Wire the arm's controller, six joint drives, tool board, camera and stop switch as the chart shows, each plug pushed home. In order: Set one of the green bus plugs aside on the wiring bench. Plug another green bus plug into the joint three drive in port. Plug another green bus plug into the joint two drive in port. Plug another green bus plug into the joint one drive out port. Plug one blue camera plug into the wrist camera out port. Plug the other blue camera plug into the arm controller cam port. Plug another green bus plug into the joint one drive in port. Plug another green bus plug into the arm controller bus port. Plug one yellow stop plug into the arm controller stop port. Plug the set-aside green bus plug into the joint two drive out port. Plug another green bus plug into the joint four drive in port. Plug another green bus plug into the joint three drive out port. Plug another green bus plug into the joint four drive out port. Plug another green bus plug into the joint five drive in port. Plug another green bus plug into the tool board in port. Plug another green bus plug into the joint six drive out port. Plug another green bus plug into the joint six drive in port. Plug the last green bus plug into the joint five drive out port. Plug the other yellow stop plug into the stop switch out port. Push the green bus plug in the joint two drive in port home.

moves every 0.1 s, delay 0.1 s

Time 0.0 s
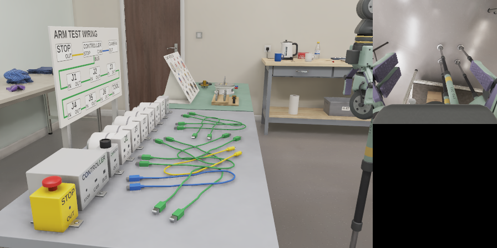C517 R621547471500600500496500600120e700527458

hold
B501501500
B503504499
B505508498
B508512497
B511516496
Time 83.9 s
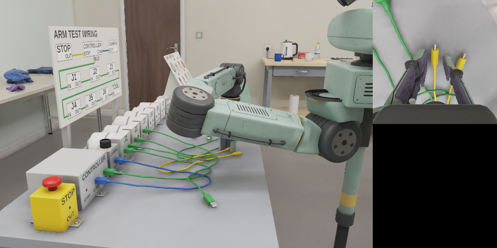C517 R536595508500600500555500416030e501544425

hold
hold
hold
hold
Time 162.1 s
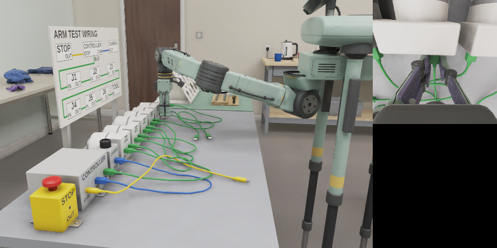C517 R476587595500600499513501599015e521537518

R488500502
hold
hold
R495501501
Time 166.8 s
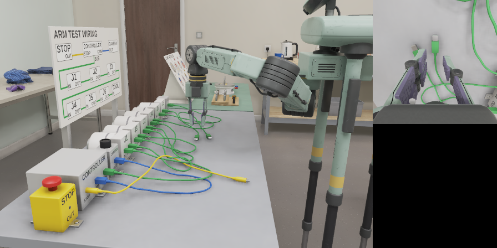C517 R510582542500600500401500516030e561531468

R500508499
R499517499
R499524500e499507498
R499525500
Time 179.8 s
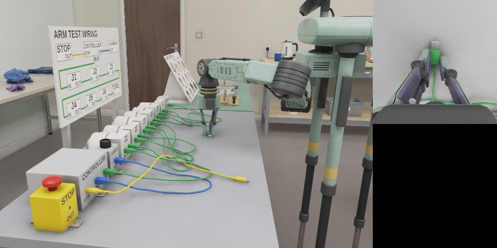C517 R521595552500600500401500486015e574534479

hold
R499491503500504500500
R497481507500508500500e495491505
R492472517500512500500
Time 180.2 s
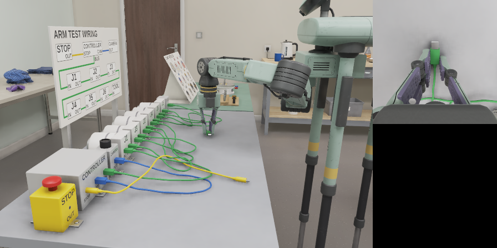C517 R521593553500600500401500490015e574534479

R488469528500516500500
R483471539500524500500
R481476545500531500500
R479483549500537500500
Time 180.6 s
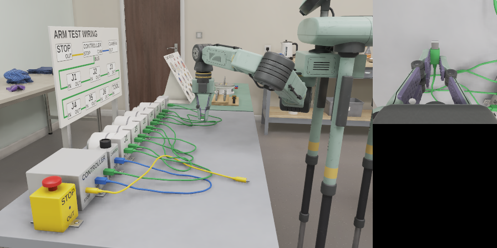C517 R515581565501600500402501518015e564529486

R479490549500539501500e455502537
R479496548500540501500e458505539
R480498546501539501500e463508538
R480500546501540500500e464511540
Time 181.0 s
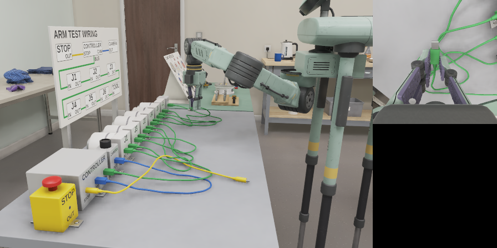C517 R507577585500600499426501567015e544530502

R480501547500540501500e467511542
R479501548500539501500e470510545
R478501549501538501500e474509547
R475504548501535500500e477509549
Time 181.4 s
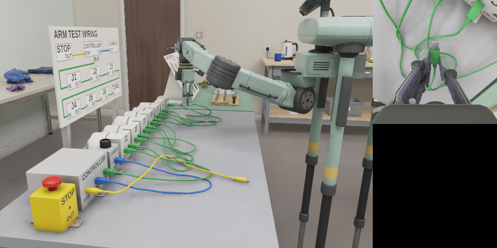C517 R498577605501600499473501596015e530534520

R473507544501530501500
R473515530500522501500
R476521513500513501500
R484521502501506501500
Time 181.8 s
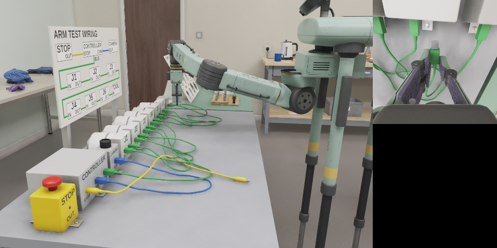C517 R488581620501600499512501599015e522539539

R491517500
R497510500
hold
hold
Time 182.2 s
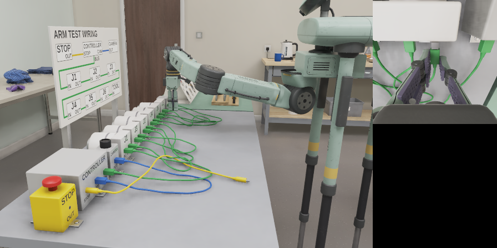C517 R484587621500600500515500599015e521543540

hold
R498500499500500501500
R495500500
R494500500
R494500501
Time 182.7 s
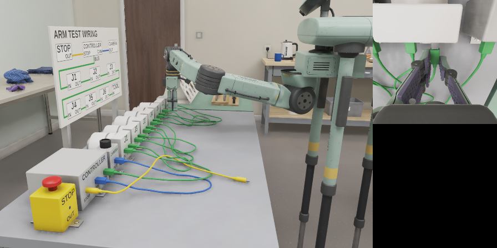C517 R483587620499600500515500599015e521543540

R494500501
R493500501
R492500502e500497504
R490501502
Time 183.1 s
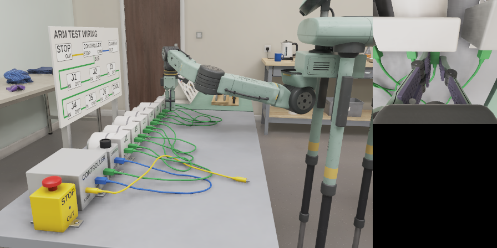C517 R481587621499600500515500599015e520544541

R489501501
R489501501
R490501501
hold
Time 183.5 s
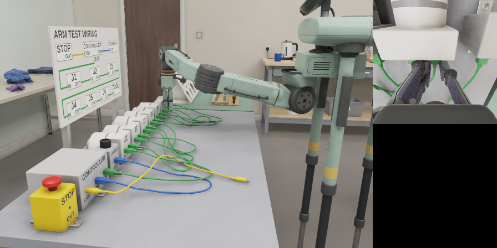C517 R478587621501600499515500599015e520543544

R496501501
R499501500
R500501500
R501501499
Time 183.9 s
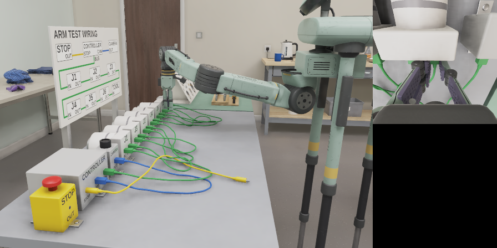C517 R479587621500600500515500599015e520543543

hold
hold
R501500500500500500515
hold
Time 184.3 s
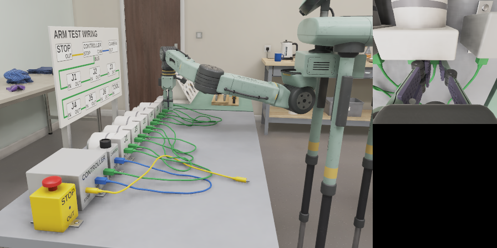C517 R479587621499600500515500599015e520543542

hold
hold
hold
hold
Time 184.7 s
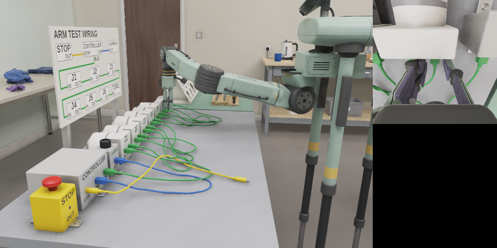C517 R479587621499600500515500599030e520543542

R501499500
R503491499
R508482498
R520475492500498500500e507485488
R531475484500496500500e510484477
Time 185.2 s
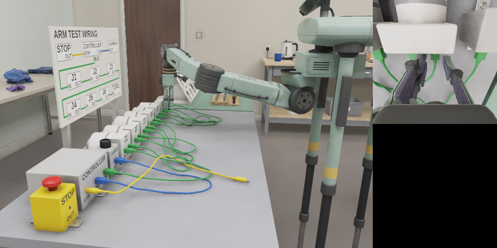C517 R480584621499600500515500599030e521542542

R532480468500490500500e514486463
R526487456500484499500e517492455
R522492446500478499500e522494449
R519494445500475499500e526493451
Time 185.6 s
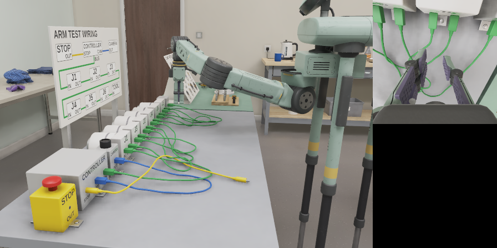C517 R492575609498600500502500600030e526536528

R518494445500473499500
R517494445500471499500
R517495445499469499500
R517496444499467499500e540492459
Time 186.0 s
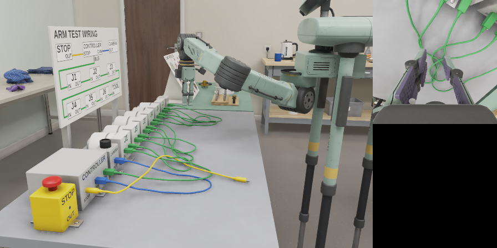C517 R500573587498600500465499594030e538534507

R518497443500464499500
R518499444500464499500
R518501444500463499500
R517501445500463499500e550496471
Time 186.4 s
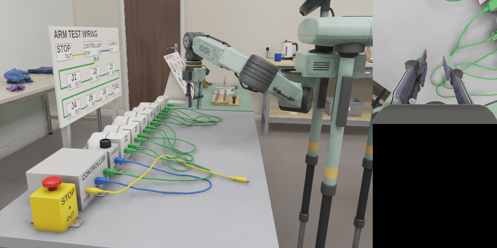C517 R507572564498600500425499566030e556532490

R517502444500462499500e553495474
R517502445500463499500e552496479
R518503444500462499500
R518503445500463499500
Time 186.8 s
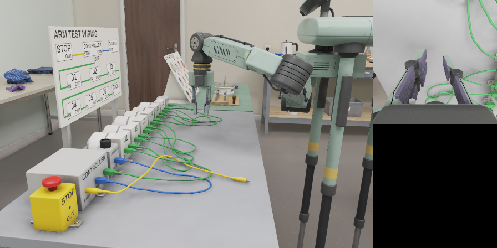C517 R514572541499600500402499518030e578531479

R517503445499464500500
R517503445499464500500e548497494
R517503445500465500500e546497497
R518503444500467499500
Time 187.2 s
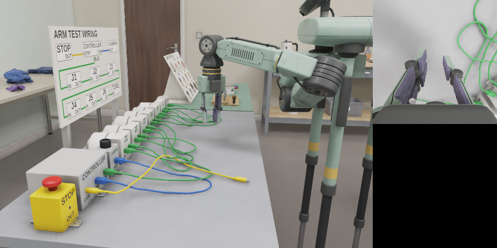C517 R522574515500600500408500460030e603531474

R517503445500472500500
R517504446499476500500
R517504445499478500500e530502502
R517504447499480500500e525501503
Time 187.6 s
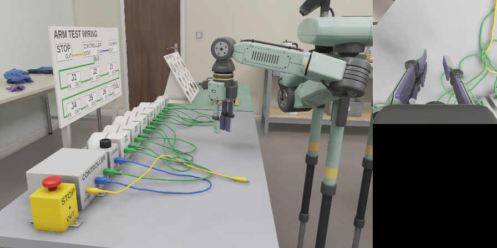C517 R530575493500600500431500428030e618533474

R516504451499479500500e521501503
R514505457500479500500e516502503
R510505467500483500500
R507504477499488500500
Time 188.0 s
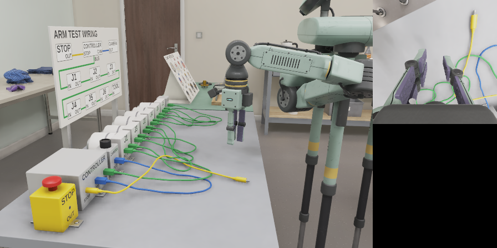C517 R535577475500600501452500412030e624534475

R504502488499494500500
R501501496
hold
hold
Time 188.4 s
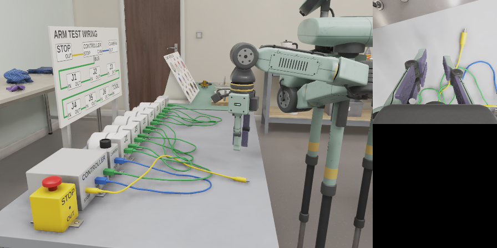C517 R537578469500600500462500407030e626534475

hold
B500501500
B500506500
B500515500
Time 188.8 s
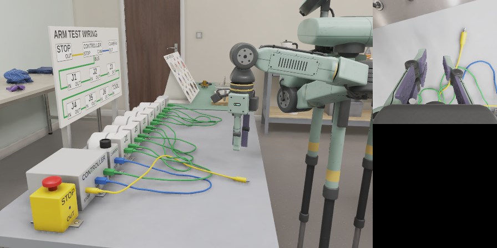C517 R537578468500600500462500407030e626534475

B500525500
B500531500
R500500499 B500533500
B500529500
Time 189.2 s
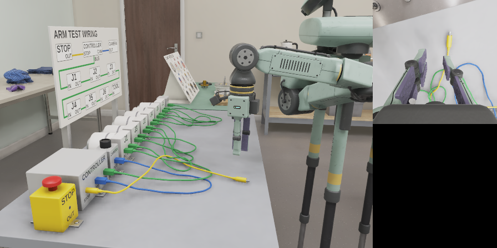C517 R536578458500600500462500407030e625534467

B500521500
B500511500
hold
hold
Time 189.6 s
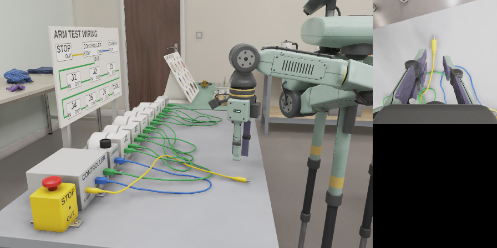C517 R535578450500600500462500407030e623534457

hold
hold
hold
R500507500
R500515500
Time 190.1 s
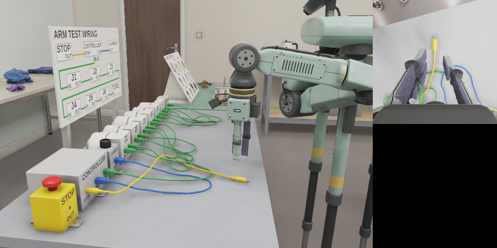C517 R535578451500600500462500407030e623534457

R500523500
R500526500
R500528499
R500525500e503509498
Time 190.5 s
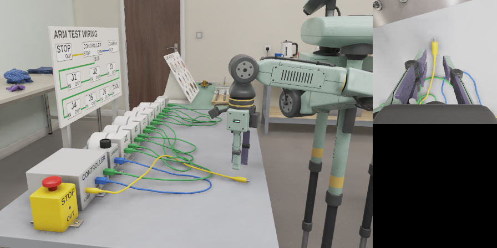C517 R535586451500600500462500408030e624538456

R500520500
R500514500
R500507500
hold
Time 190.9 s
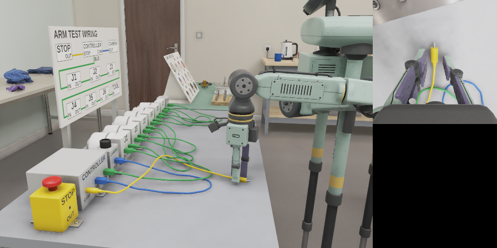C517 R535595451500600500462500407030e625542455

hold
R500500500500500500470
hold
hold
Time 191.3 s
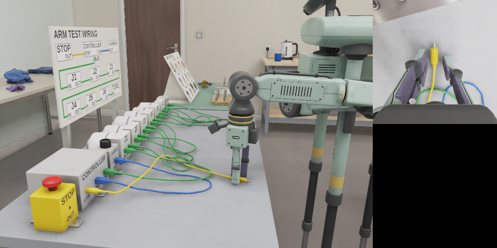C517 R535595451500600500462500407027e625542455

hold
hold
hold
hold
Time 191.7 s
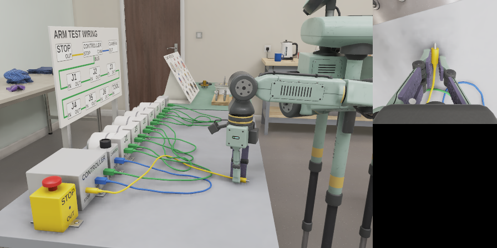C517 R534595451500600500462500407012e625542455

hold
hold
hold
R498490501500505500500
R496481502500511500500
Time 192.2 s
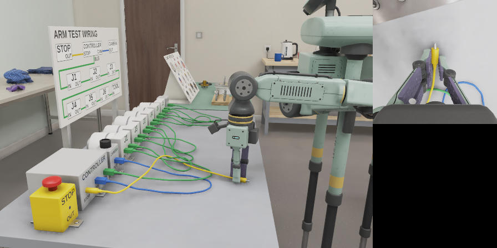C517 R535595451500600500462500408012e625542455

R491475504500520500500
R487476505500526500500
R484477506500533500500e481495498
R484481507500537500500e481497498
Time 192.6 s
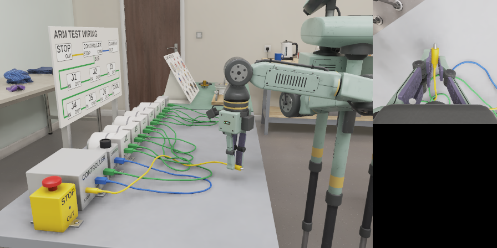C517 R530585452499600500436500423012e621540455

R484484507500540500500e480500497
R484487507500540500500e481499498
R483490507499540500500e484488502
R483492507499539500500e484490502
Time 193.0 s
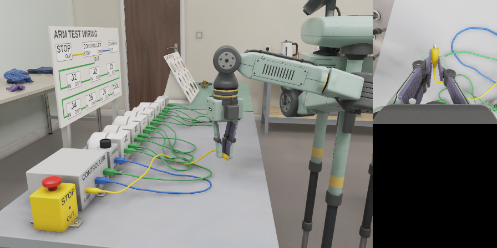C517 R524579455500600500405500469012e613539454

R483492508500540500500e482499499
R483495508500540500500e481507497
R483497508500540500500e480506498
R482498508500540500500e484494502
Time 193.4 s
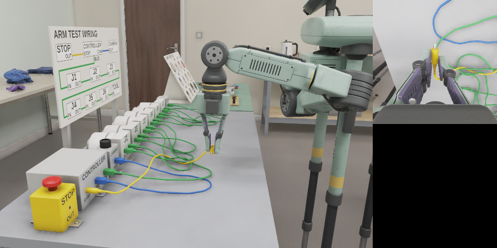C517 R517576458500600500403500525012e605538454

R482498507500540500500e484492503
R482498508500539501500e482499501
R482500508500539501500e480506500
R480501508500540500500e478508500
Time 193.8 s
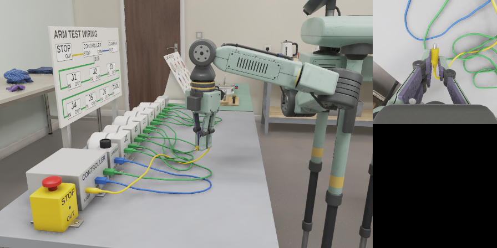C517 R509575462500600500432499573012e598537454

R479501509499539500500e480496504
R478500510499539500500e481493505
R480499509499535501500e480495505
R480500509500531501500
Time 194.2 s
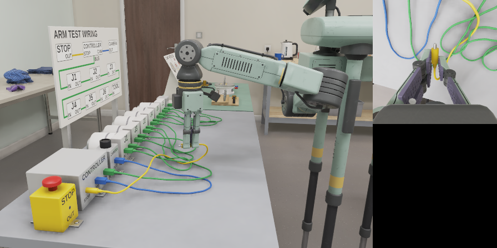C517 R501576465500600500481500598012e589537456

R482500508500524500500
R485500507500518500500
R491500504500509500500
hold
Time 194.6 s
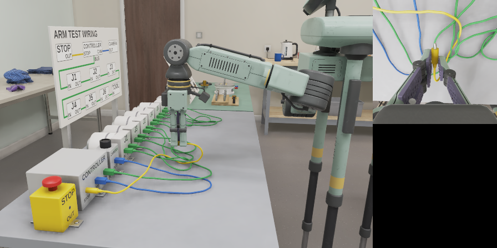C517 R494576468500600500512500599012e581538457

hold
R500500500500500500500
hold
B500502500
B500507500
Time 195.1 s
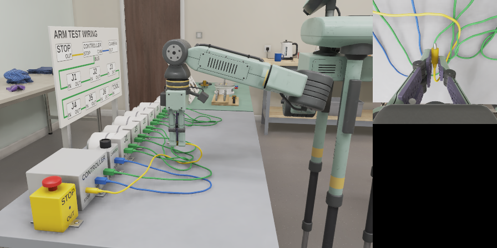C517 R493576468500600500513500599012e580538457

B500513500
B500519500
B500523500
B501527500
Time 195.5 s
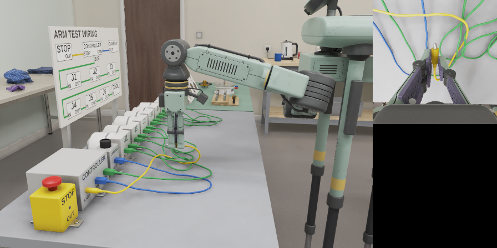C517 R493576463500600500513500599012e579538453

B501532500
R500500499 B501536500
B500539499
B500541499
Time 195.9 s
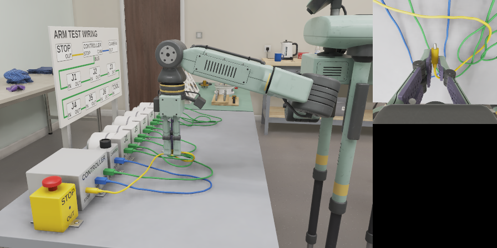C517 R490576449500600500513500599012e577538440

B500543500
B501545500
B501546500
B501545500
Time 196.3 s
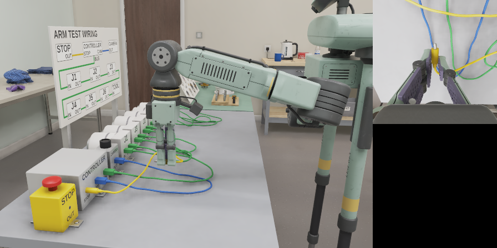C517 R487576432500600500513500599012e574538423

B500545500
B500543500
B501541500
B501538500
